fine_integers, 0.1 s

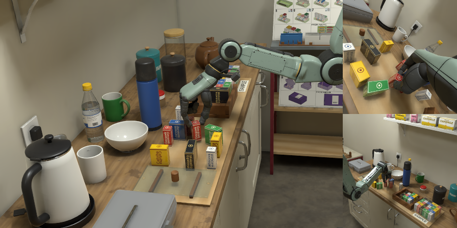R 653 50 85, 4 1 -100, 97 26 4, 10, tips 20 36 148, 21 78 149, 8 52 87, -13 49 76. Camera 598 1454 776, 9 -90 -42, -99 -5 -9
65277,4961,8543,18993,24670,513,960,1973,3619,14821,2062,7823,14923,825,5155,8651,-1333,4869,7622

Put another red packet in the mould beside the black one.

65281,4961,11433,18996,24677,502,0,2040,4201,14681,2129,7336,14801,825,5155,8251,-1333,4869,7322
